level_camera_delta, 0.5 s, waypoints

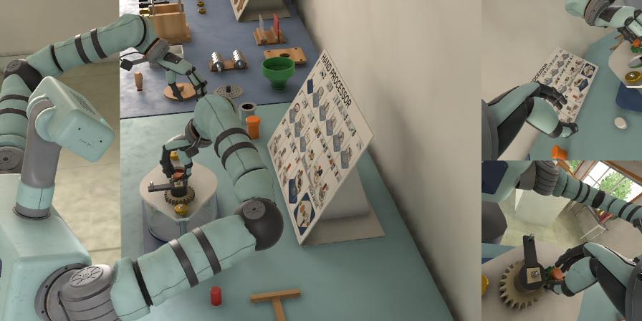R -173 936 1385, -6 100 -3, -79 -3 61, 26, tips 13 19 105, 20 58 105, 4 58 105. L -156 877 1627, 24 97 -10, -89 26 37, 38, tips 13 -14 104, 20 -64 105, 5 -65 105. Base. Camera 1082, -2 55 84, 100 4 0

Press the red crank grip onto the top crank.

R500488500500500500503t499499500i500502500m501502500 L500500500500500500499t501500500i500500500 B500500500
